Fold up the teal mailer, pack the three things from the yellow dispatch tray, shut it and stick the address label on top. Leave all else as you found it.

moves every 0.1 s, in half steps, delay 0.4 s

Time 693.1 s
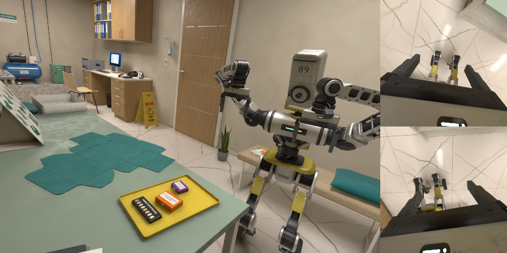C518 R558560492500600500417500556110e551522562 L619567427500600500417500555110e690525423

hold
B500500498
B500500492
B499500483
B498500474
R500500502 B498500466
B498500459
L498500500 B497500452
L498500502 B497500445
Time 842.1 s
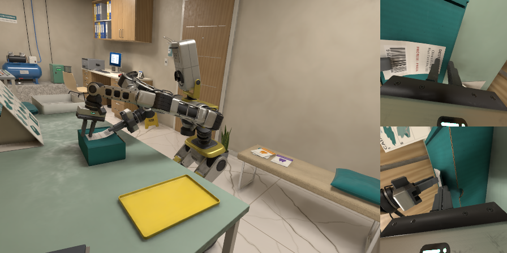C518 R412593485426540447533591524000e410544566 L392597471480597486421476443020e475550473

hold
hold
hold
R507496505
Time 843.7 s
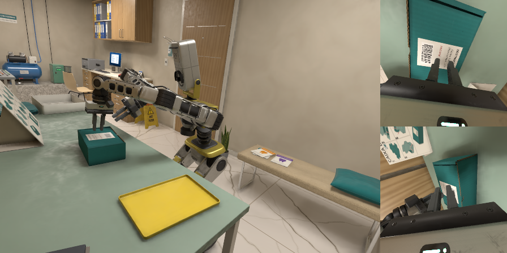C518 R408582510433557452546582534014e405540600 L406592481495600496419494442020e479546468

L498512500508500489500
L500512500507500487500
hold
L500494498500502500500
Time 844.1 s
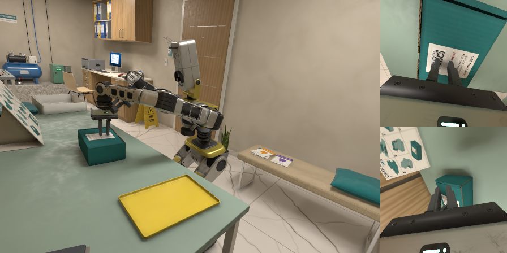C518 R399579522440567456554574539014e406543614 L408598482497600498419496441020e479548466

L500458498497502506500
L509424487494500509500
L524412470494500509500e535448486
L539420446495500507500e551450469
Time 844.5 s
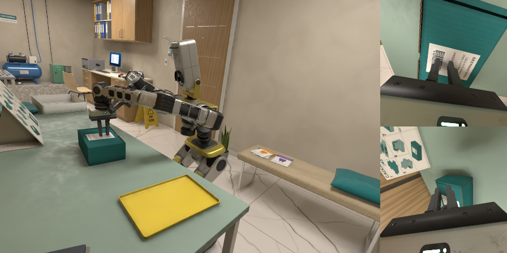C518 R399579522440567456554574539014e406543613 L408598482502600501419503441020e477549468

L555428427495500507500
L560436418497500506500
L560442420497500504500
L546454440497500504500
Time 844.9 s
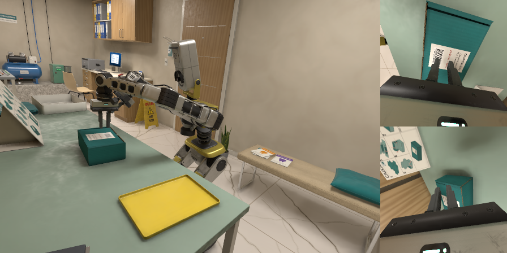C518 R399579522440567456554574539014e406543613 L411583478496600497419496442020e485540465

L524474468
L508492489
hold
hold
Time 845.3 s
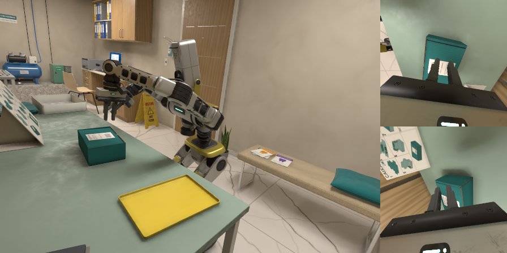C518 R399579522440567456554574539014e406543613 L424570461492600495419490442020e498535455

hold
hold
L500502500
hold
hold
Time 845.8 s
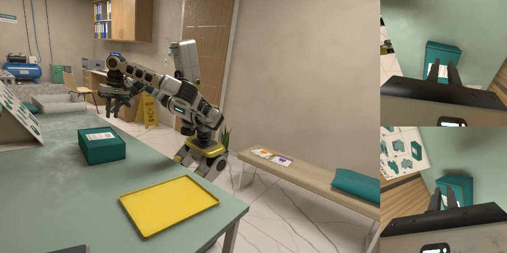C518 R399579522440567456554574539014e406543613 L426568458492599494419490442020e499534455

hold
R500500500500500500540 L500500500500500500540
R500500500500500500540 L500500500500500500540
R500500500500500500540 L500500500500500500540
R500500500500500500540 L500500500500500500540
R500500500500500500540 L500500500500500500533
R500500500500500500527
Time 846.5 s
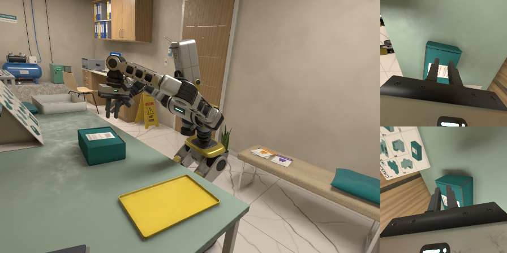C518 R399579522440567456554574539028e406543613 L426568458492599494419490442053e499534455

hold
hold
hold
hold
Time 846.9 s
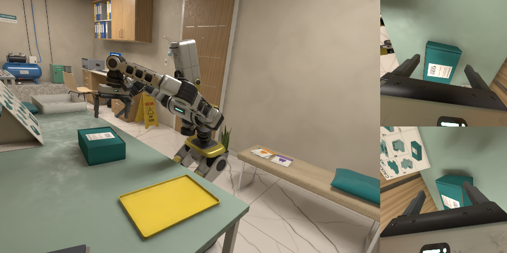C518 R399579522440567456554574539107e406543613 L426568458492599494419490442110e499534455

hold
hold
hold
hold
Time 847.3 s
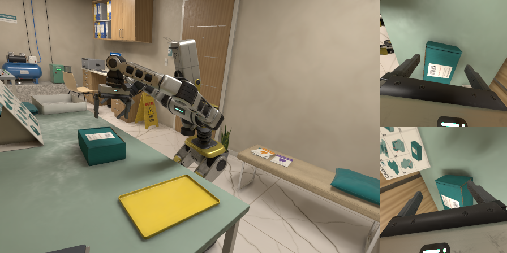C518 R399579522440567456554574539110e406543613 L426568458492599494419490442110e499534455

hold
hold
hold
hold
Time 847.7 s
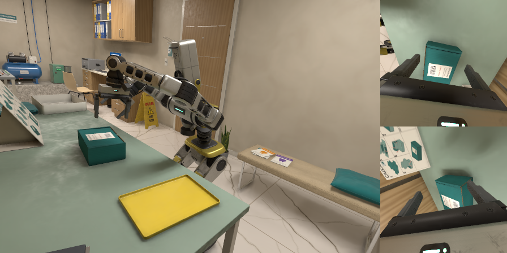C518 R399579522440567456554574539110e406543613 L426568458492599494419490442110e499534455

done
